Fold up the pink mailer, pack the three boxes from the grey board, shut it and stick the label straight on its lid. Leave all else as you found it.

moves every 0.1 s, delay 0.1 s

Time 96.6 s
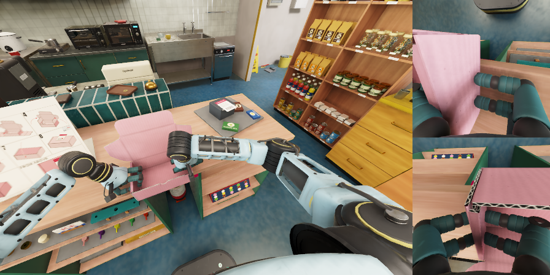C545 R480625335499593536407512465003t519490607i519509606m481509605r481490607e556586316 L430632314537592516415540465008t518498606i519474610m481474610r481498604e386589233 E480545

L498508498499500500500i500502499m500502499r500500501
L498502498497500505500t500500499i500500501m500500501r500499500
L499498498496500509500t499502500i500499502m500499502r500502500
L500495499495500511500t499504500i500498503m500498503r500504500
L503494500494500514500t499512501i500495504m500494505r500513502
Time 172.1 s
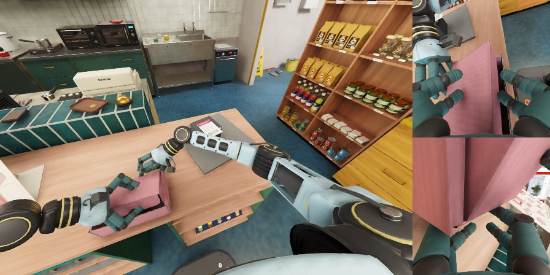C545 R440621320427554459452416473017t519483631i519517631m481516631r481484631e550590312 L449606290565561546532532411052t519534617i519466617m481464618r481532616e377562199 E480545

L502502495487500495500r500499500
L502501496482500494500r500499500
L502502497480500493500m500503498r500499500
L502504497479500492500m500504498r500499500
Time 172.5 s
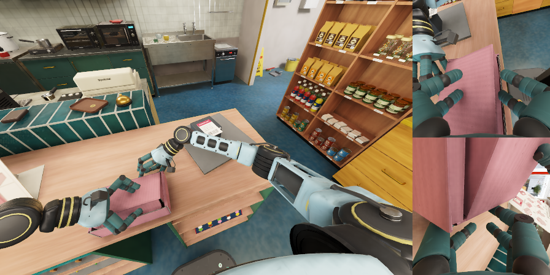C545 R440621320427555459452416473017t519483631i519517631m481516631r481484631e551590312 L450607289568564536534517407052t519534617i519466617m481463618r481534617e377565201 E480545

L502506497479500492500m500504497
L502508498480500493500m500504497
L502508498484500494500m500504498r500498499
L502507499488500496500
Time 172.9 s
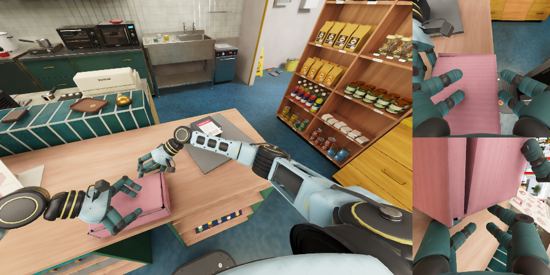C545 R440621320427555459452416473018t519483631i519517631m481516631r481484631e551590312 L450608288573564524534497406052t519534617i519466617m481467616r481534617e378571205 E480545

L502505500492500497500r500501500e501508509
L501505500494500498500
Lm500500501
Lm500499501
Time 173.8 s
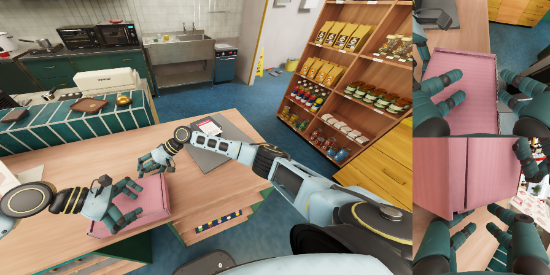C545 R440621320427555459452416473018t519483631i519517631m481516631r481484631e551590312 L450609288575564518534487407052t519534617i519466617m481467617r481534617e378574208 E480545

L502484499m500499501
L502486499
L501491499m500501499
hold
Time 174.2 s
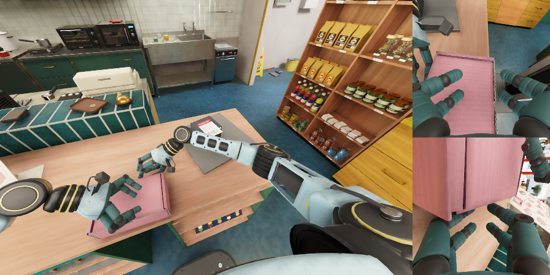C545 R440621320427555459452416473018t519483631i519517631m481516631r481484631e551590312 L450606288575564518534486407052t519534617i519466617m481465618r481534617e378573208 E480545

L501498500
hold
hold
R510482504500502501500e511492505 L489497506501501505500t500495496i500505496m500505496r500494496
R519465508500505501500e523487508 L477494513502502511500t500494495i500506495m500506495r500494495
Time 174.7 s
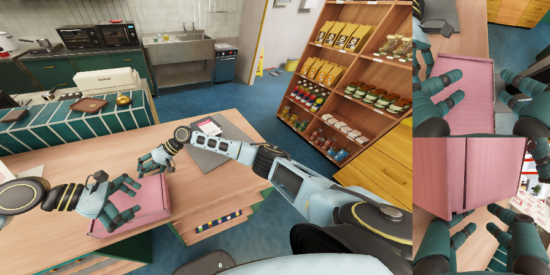C545 R440621320427555459452416473018t519483631i519517631m481516631r481484631e551590312 L450605288575564518534486407052t519534617i519466617m481466617r481534617e378573208 E480545

R529452510499506502500e533484509 L467492518502503515500t500494495i500506495m500506495r500494495
R535449509498505503500e536484507 L464492520503503517500t500496496i500504496r500496496
R538448507498503504500 L462492521503503518500m500503497
R537450506 L464492520503503517500t500497498i500503498m500503498r500497498
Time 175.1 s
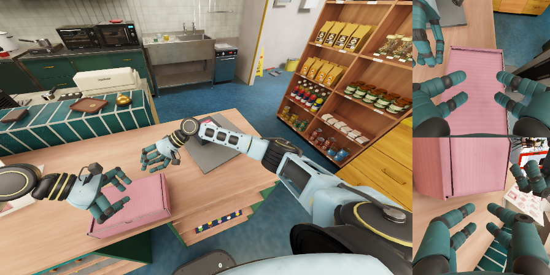C545 R447608323424553463452415477018t519483631i519517631m481516631r481484631e560586314 L441603293567573517532493406038t519527612i519473612m481472612r481527612e378573212 E480545

R527463504499501502500 L473494514502502513500t500497498i500503498m500503498r500497498
R516479502 Lt500496499i500503499m500504499r500496499
R507491500 Lt500496499i500503499r500496499
Lt500495500i500504500m500504500r500495500
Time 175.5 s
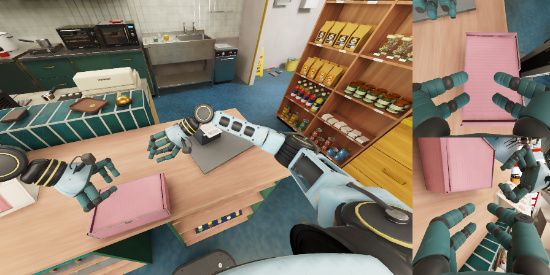C545 R456596325422551464454414479018t519483631i519517631m481516631r481484631e568582315 L431601298556581517531500405031t519523609i519476610m481476610r481524609e378573217 E480545

Lt500495500i500505500m500505500r500495500
Lt500495501i500505500m500505500r500495500
Lt500495500i500505500m500505500r500495500
Lt500495500i500505500m500505500r500495500
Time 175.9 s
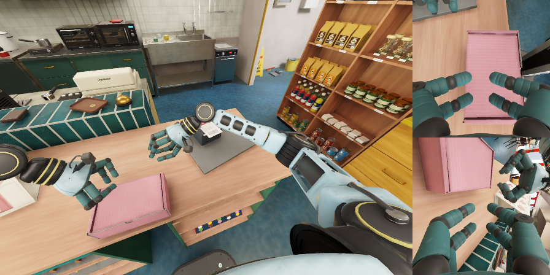C545 R457595325422551464454414479018t519483631i519517631m481516631r481484631e569582315 L431601298555582518530500405021t519517609i519481609m481481610r481519609e378573217 E480545

Lt500495500i500505500m500505500r500495500
Lt500495500i500505500m500505500r500495500
Lt500497500i500505500m500505500r500495500 B497501500
Lt500498499i500504498m500504498r500496498 B488503500
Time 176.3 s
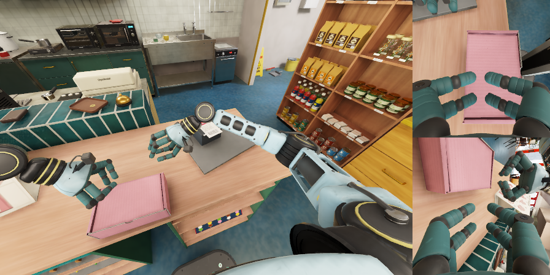C545 R457595325422550464454414479018t519483631i519517631m481516631r481484631e569582315 L431601298555582518531500405009t519511609i519486609m481487609r481513609e378573217 E480545

Lt500499500i500503500m500502500r500498500 B474506500
Lm500501500 B460509500
B450512501
B445513501
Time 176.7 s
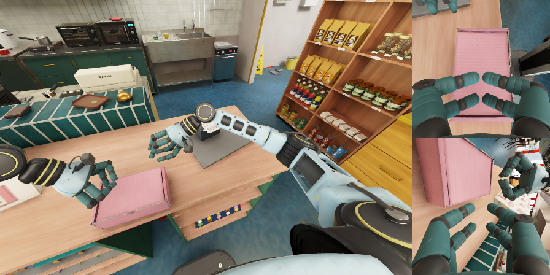C545 R457595324422550464454414479018t519483631i519517631m481516631r481484631e570582310 L431601297555582517530500405003t519509609i519490609m481490609r481509609e378572212 E480545

B444513500
B448512500
B456511500
B467508501
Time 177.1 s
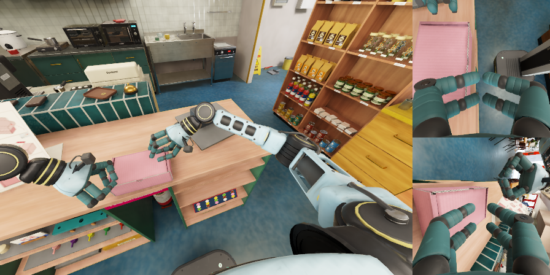C545 R457595325422551464454414479018t519483631i519517631m481516631r481484631e569582316 L431601298555582518531500405002t519509609i519491609m481490609r481509609e378573218 E480545

B481504500
hold
hold
hold
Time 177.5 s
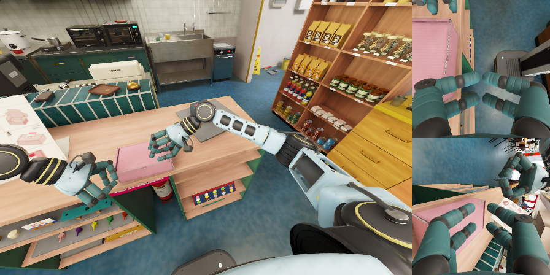C545 R456595326421551464454414478018t519483631i519517631m481516631r481484631e569582317 L431601299555582518531500405002t519509609i519491609m481490609r481509609e378573220 E480545

hold
hold
hold
hold
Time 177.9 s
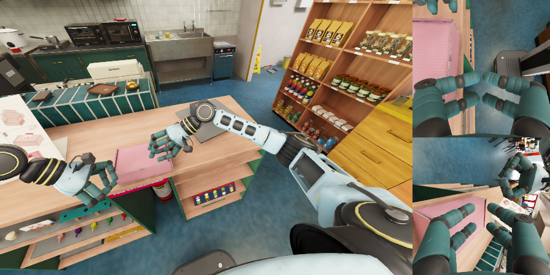C545 R457595325422550464454414479018t519483631i519517631m481516631r481484631e569582315 L431601298555582518531500405002t519509609i519491609m481490609r481509609e378573217 E480545

L501500501
hold
hold
hold
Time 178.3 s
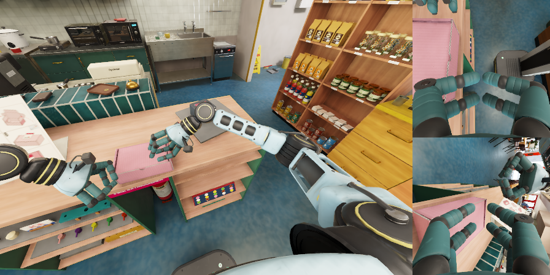C545 R457595325422550464454414479018t519483631i519517631m481516631r481484631e569582315 L431601298555582517531500405002t519509609i519491609m481490609r481509609e378573217 E480545

R512501512500508501500
R523503527501516502500
R533504538501522503500
R537505541501524504500
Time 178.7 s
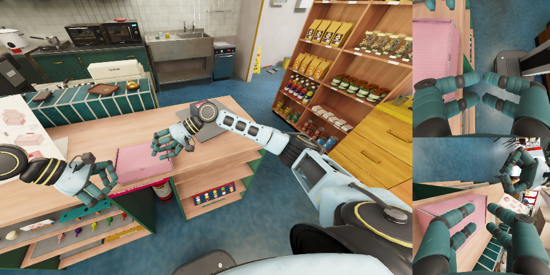C545 R459595328419550469453413482018t519483631i519517631m481516631r481484631e573582314 L431601298555582518531500405002t519509609i519491609m481490609r481509609e378573217 E480545

R537505542501525504500
R537505542501525504500
R536505543501525503500
R536505543501525503500e529491486
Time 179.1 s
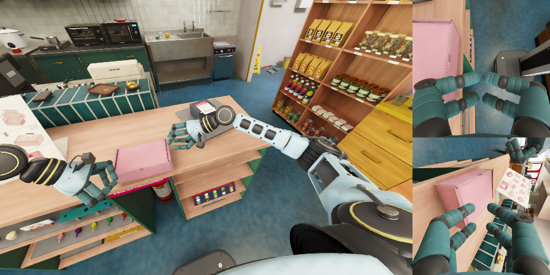C545 R470597343412547493454412494018t519483631i519517631m481516631r481484631e585582309 L431601298555582518531500405002t519509609i519491609m481490609r481509609e378573217 E480545

R536505543501526503500e527489487
R536504543502526504500
R536505542502526504500
R536505542501525504500
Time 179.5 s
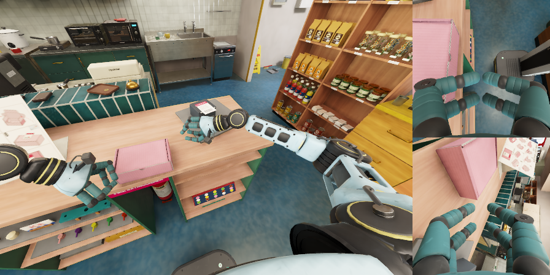C545 R481599358412544519457410506018t519483631i519517631m481516631r481484631e593579305 L431601298555582518531500405002t519509609i519491609m481490609r481509609e378573217 E480545

R536505542501525503500
R535504543501526503500
R535504543501526503500
R535504543502526504500
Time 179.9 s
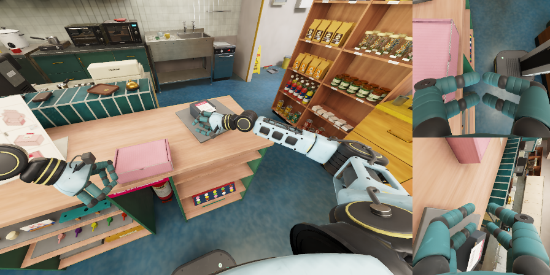C545 R493601372419540543463409516018t519483631i519517631m481516631r481484631e598577302 L431601298555582518531500405002t519509609i519491609m481490609r481509609e378573217 E480545

R535504543502526504500
R534505544501526503500
R534505544501526503500
R532507543501525503500
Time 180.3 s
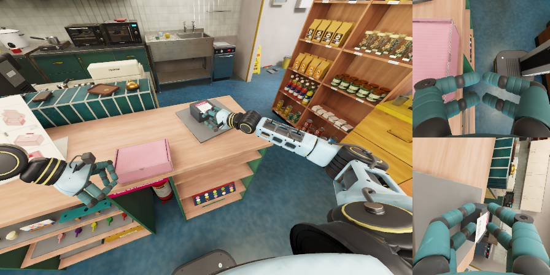C545 R504602387432537564472407524018t519483631i519517631m481516631r481484631e598580300 L431601298555582518531500405002t519509609i519491609m481490609r481509609e378573217 E480545

R520516537501519502500
R506524529
R499522517
R497514508
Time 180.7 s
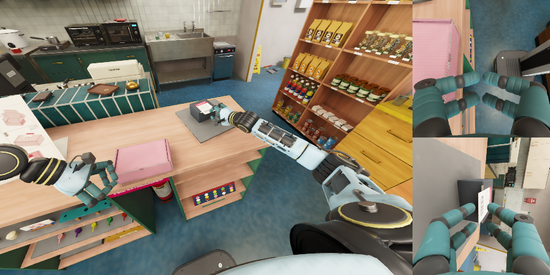C545 R511606400446534577480406528018t519483631i519517631m481516631r481484631e592588300 L431601298555582518531500405002t519509609i519491609m481490609r481509609e378573217 E480545

hold
hold
hold
hold
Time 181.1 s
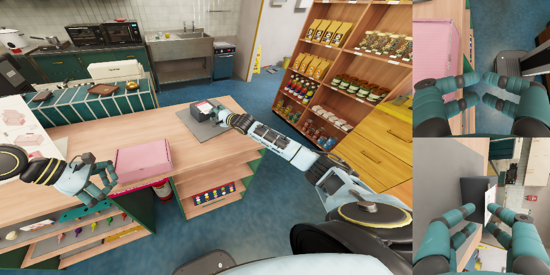C545 R511610402448534578481406528018t519483631i519517631m481516631r481484631e590590301 L431601298555582518531500405002t519509609i519491609m481490609r481509609e378573217 E480545

hold
hold
R500499499
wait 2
R495499506
R490499513t500504500i500494499m500496500r500505500
R487499518
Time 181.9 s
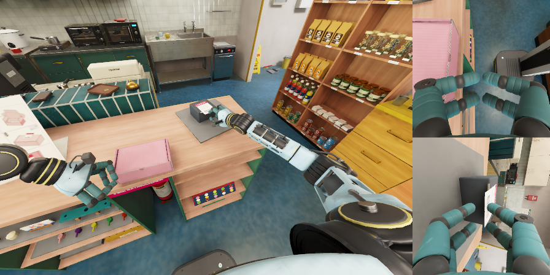C545 R509610404448534578481406529016t519484631i519516631m481516631r481485631e587590302 L431601298555582518531500405002t519509609i519491609m481490609r481509609e378573217 E480545

R487499518t500504500i500494500m500495500
R491498513t500504500i500495500m500495500r500505500
Rt500504500i500495500m500495500r500505500
Rt500504500i500495500m500495500r500505500
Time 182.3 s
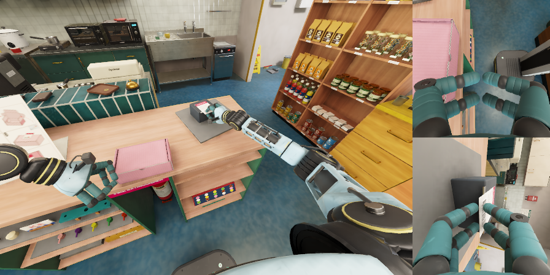C545 R506610408448534578481406529005t519489631i519510631m481510631r481490631e583590305 L431601298555582518531500405002t519509609i519491609m481490609r481509609e378573217 E480545

Rt500504500i500495500m500495500r500505500
Rt500504500m500498500
Rt500501500i500498499m500498499r500502499
Rt500504498i500492496m500492496r500508496
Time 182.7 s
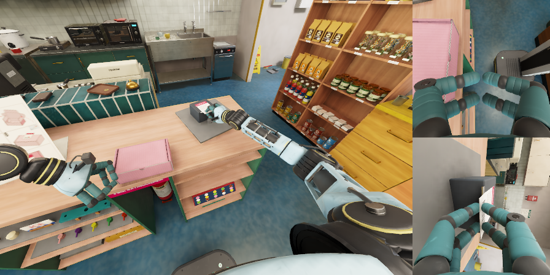C545 R506609409448534578481406529000t519492631i519508632m481508632r481493632e582589306 L431601298555582518531500405002t519509609i519491609m481490609r481509609e378573217 E480545

Rt500508496i500486493m500486493r500513493
Rt500509495i500483491m500484492r500517491
R500500499
R500499499r500515492
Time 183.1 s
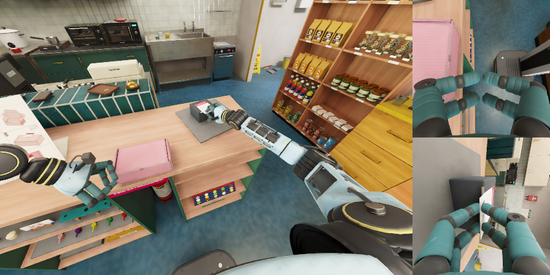C545 R506609409448534578481406528000t519494630i519506631m481506631r481494631e582589306 L431601298555582518531500405002t519509609i519491609m481490609r481509609e378573217 E480545

R500494499
R501487499
R501481499
R501477498
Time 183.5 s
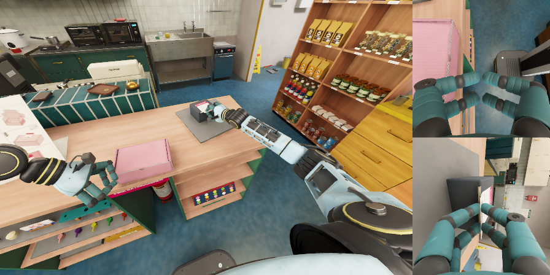C545 R506607409448535578481406529000t519494630i519506631m481506630r481494630e582589306 L431601298555582518531500405002t519509609i519491609m481490609r481509609e378573217 E480545

R501471498
R501465498
R500462499
R498462496 L500500502
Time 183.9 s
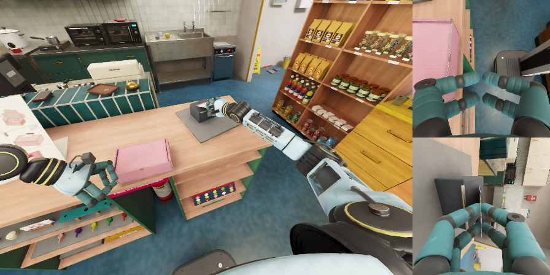C545 R506598409448534578481406529000t519494630i519506631m481506630r481494630e584586307 L431601298555582518531500405002t519509609i519491609m481490609r481509609e378573217 E480545

R485472481500502500500 L496500517
R471484464500504500500e494509498 L492500533
R460494451500506501500 L489501547
R456498446501506501500 L488501553
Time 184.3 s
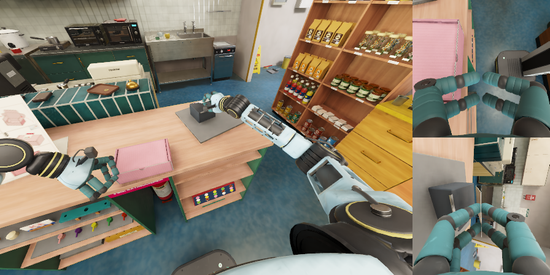C545 R499590400451535580481406530000t519494630i519506631m481506630r481494630e583586308 L429602307555582517530500405002t519509609i519491609m481490609r481509609e380576225 E480545

R454499444501506501500 L488501555
R454499442501507501500 L488500555
R454499442500507501500 L488501555
R454498442500507501500e460521497 L487501556501499501500
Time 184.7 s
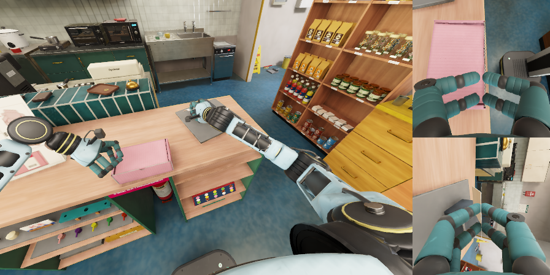C545 R486590385456534583484406530000t519494630i519506631m481506630r481494630e577593306 L425602322555582517530499405002t519509609i519491609m481490609r481509609e384578237 E480545

R454499442500506500500e456518497 L487501556
R454499442500506500500e453516496 L488500553
R454499442500506500500e449514494 L492500538
R454499442500506500500e445512492
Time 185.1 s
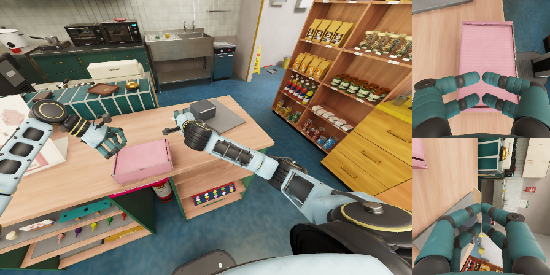C545 R471591366462534586486406531000t519494630i519506631m481506630r481494630e564599304 L421602339556581517530499405002t519509609i519491609m481490609r481509609e392575254 E480545

R453499441500506500500e443509489
R453500441500506500500e442506486
R455503443500506501500e445503483 L501499500
R457507445e449502481
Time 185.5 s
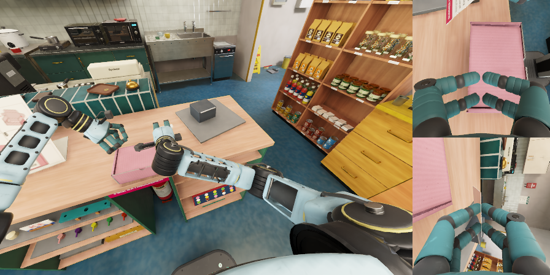C545 R455591346469535588488406532000t519494630i519506631m481506630r481494630e542603300 L420602343555582518531500405002t519509609i519491609m481490609r481509609e396573258 E480545

R460512449500503500500e456502479
R465516454e464502479
R476513467
hold
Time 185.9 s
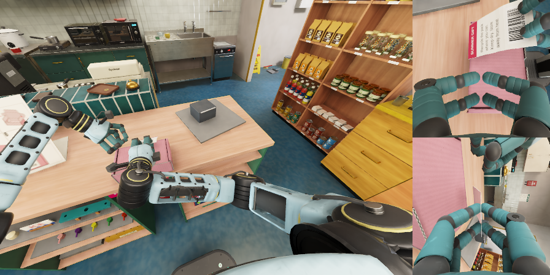C545 R444595332471534589489406533000t519494630i519506631m481506630r481494630e531604295 L420603343555582518531500405002t519509609i519491609m481490609r481509609e396573258 E480545

hold
hold
hold
hold
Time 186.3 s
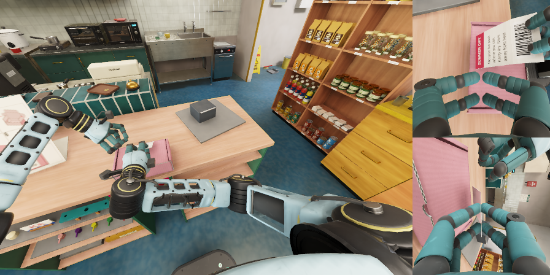C545 R441596330471535589489406533000t519494630i519506631m481506630r481494630e528604293 L420603343555582518531500405002t519509609i519491609m481490609r481509609e396573259 E480545

hold
hold
R502500500
hold
hold
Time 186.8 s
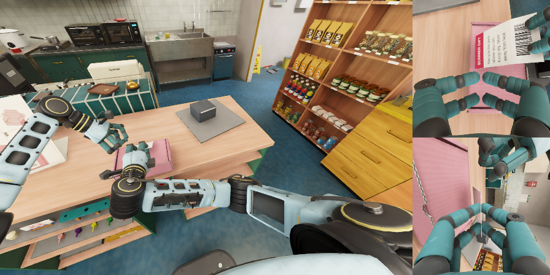C545 R442597330471535589489406533000t519494630i519506631m481506630r481494630e528604293 L420603343555582518531500405002t519509609i519491609m481490609r481509609e396573258 E480545

hold
R502507498 L515503504
R503516497499500500500 L529506509
R503522496498500500500t500507497m500485492r500514493 L540509513
R503524496496501499500 L542510514
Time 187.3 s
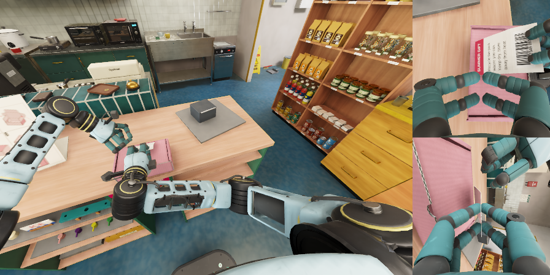C545 R442599329471535589489406533000t519494630i519506631m481506630r481494630e529605292 L425604345555582518531500405002t519509609i519491609m481490609r481509609e397574260 E480545

R502520496491500497500 L532507510
R502515496486500496500
R501511497482500495500 L508501501
R501508498480500494500
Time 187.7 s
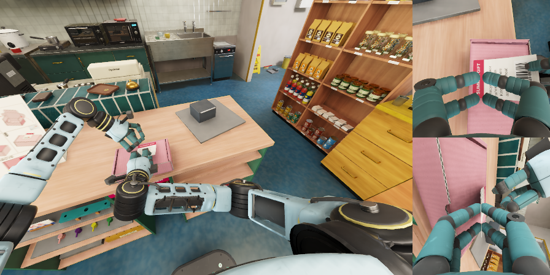C545 R442607328473547584486412545000t519494630i519505631m481506630r481494630e528606289 L434606348554582518531500405002t519509609i519491609m481490609r481509609e402575263 E480545

R501507500479500493500
R500506502480500494500e486492501 L503500500
R501504502485500496500 L511505502
L520510504
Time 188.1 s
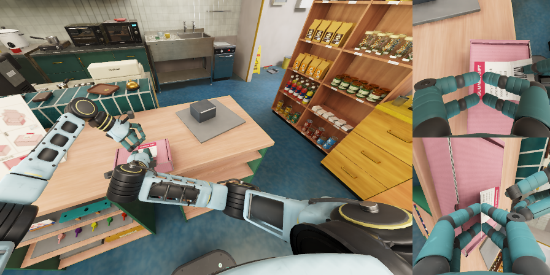C545 R442609328477564573481423561000t519494630i519505631m481506630r481494630e525605289 L435606349555582518531500405002t519509609i519491609m481490609r481509609e402575263 E480545

L523515504
L520516503
L513515502
L507512500
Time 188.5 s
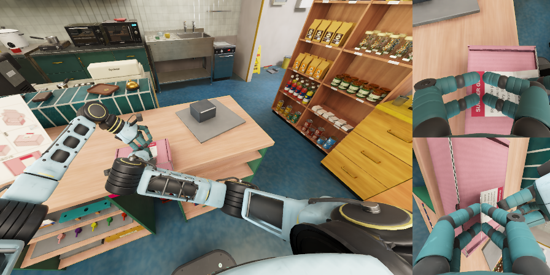C545 R442609328477568570480427565000t519494630i519505631m481506630r481494630e524604289 L441611350555582518531500405002t519509609i519491609m481490609r481509609e404577265 E480545

L503510500
L502509499
hold
L501508499
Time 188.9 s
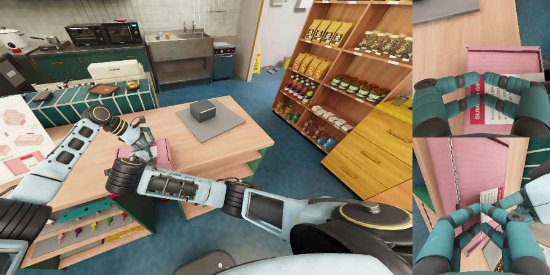C545 R442610329477568570480427565000t519494630i519505631m481506630r481494630e524604290 L442613351554582518531501405002t519509609i519491609m481491607r481509608e405578265 E480545

Lm500499503r500501502
hold
Lm500499504r500501503
hold
Rt500505498i500489495m500488494r500511495 Lm500498505r500502504
R500498500t500502499i500496498m500496498r500504498
R500497501t500499500i500501500m500501500r500499500 Lm500498505r500502504
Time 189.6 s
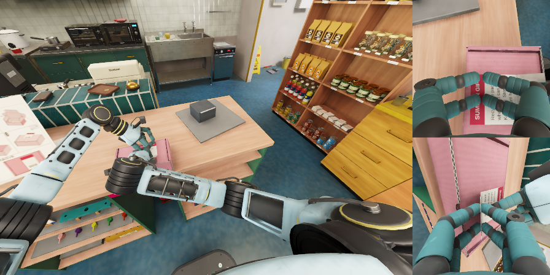C545 R442610329477568570480427565000t519494630i519506631m481506630r481494630e524604290 L441613351554582518531501405002t519509609i519491609m481492607r481509607e405578266 E480545

R500497502t500497500i500503500m500503500r500497500 Lm500497505r500502504
R500497501t500499500i500501500m500501500r500499500 Lm500497506r500502505
R500496500t500498500i500502500m500502500r500498500
R501496499t500494500i500507500m500506500r500494500
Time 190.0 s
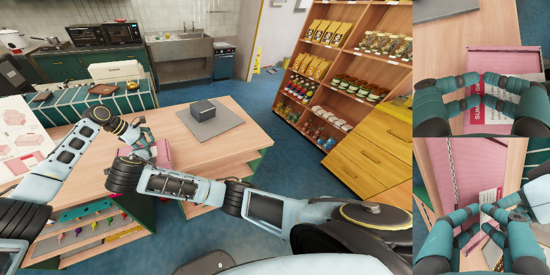C545 R442609329477568570480427565000t519491630i519508631m481508631r481492631e523604290 L441613351554582518531501405002t519509609i519491609m481492608r481509608e405578266 E480545

R502494496t500488500i500511500m500511500r500488499 Lm500496506
R503492493t500491500i500507500m500507500r500491499
R504490488501500500500t500489500i500508500m500508500r500489499 Lm500495506
R505488483502500500500t500489499i500509500m500508500r500490498 Lr500502505
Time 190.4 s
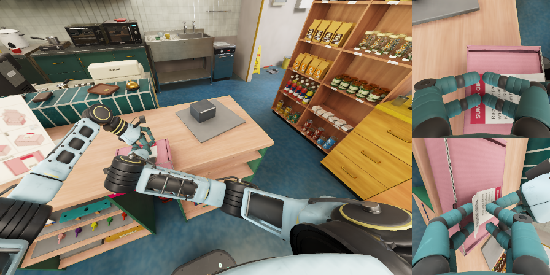C545 R442608329478568570480427565018t519481631i519515631m481516631r481481632e523604290 L441613351554582518531500405002t519509609i519491609m481493608r481509609e405578265 E480545

R507487476503500501500t500490499i500509500m500508500r500490498 Lm500493506
R509487470504500501500t500490499i500509500m500508500r500490498 Lm500492506
R511487464505500502500t500489499i500509500m500509500r500489498 Lm500492506
R513489461505500501500t500490499 Lm500497501
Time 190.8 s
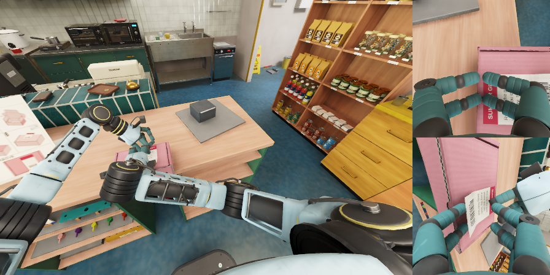C545 R444605324477565572480424562040t519469630i519525631m481524631r481470631e524605289 L441613351554583518531500405002t519509609i519491609m481491611r481509608e405578265 E480545

R510492471t500494500 L501504500501501499500m500502497
R507495482t500503501i500494500m500494500r500505501 Lm500503496r500501501
Rt500511500i500486498m500486498r500515500 Lm500503497r500499497
Rt500515499i500481495m500481495r500521498
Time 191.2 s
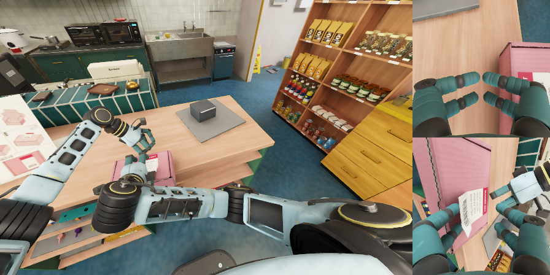C545 R447601313476562575481421559049t519463630i519528631m481528631r481464630e524606286 L442615350554582518531500405002t519509609i519491609m481489611r481511613e406579265 E480545

Ri500486496 Lm500501499r500499497
Rt500507499i500492498m500491498r500511498
Rt500502501i500498501m500498501r500504500
Ri500501502m500501502r500500501
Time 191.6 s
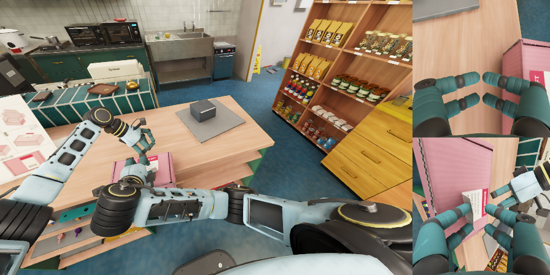C545 R447601313476562575481421559019t519477629i519512627m481512627r481480629e524606286 L442615350554582518530500405002t519509609i519491609m481490610r481510610e406579265 E480545

Ri500502502m500502502
Rt500499501i500502502m500503502r500498502 L501498499
Ri500502502 L495492494500503500500
L487485488500506500500e491491497
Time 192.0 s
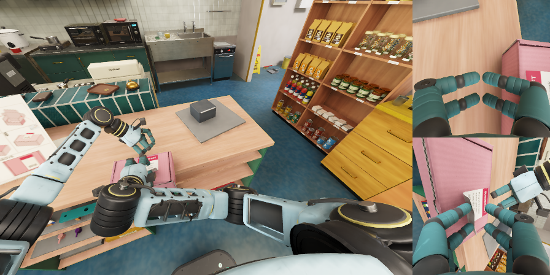C545 R447601313476562575481421559020t519477630i519514629m481513629r481479630e524606286 L442615350554582518530500405002t519509609i519491609m481490609r481510609e406579265 E480545

Ri500501501r500499500 L483485477500506500500e482496487
Ri500501500m500501501 L483490467e475502477
Rt500499500m500502501 L484496459
Ri500501500 L485498456
